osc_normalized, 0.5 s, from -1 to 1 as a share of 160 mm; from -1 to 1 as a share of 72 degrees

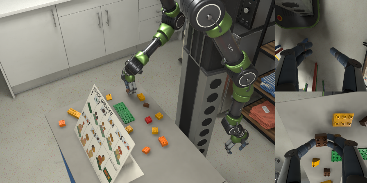R 207 -233 843, 0 0 -100, -18 98 0, 25, tips 0 -21 144, 12 22 146, -12 22 146. L -240 262 684, -2 0 -100, -99 13 2, 46, tips 0 32 145, 12 -31 147, -12 -31 147. Base. Camera 551 972 1985, -23 -70 -68, -95 33 -2

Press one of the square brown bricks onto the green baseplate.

[-0.135, 0.079, 0.145, 0.003, -0.003, -0.500, 0.83, 0.000, 0.008, 0.001, 0.000, 0.000, 0.000, 0.000, 0.000, 0.000, 0.000, 0.000, 0.000, 0.000, 0.000, 0.000, 0.27, 0.000, 0.000, 0.000, 0.000, 0.000, 0.000, 0.000, 0.000, 0.000, 0.000, 0.000, 0.000]
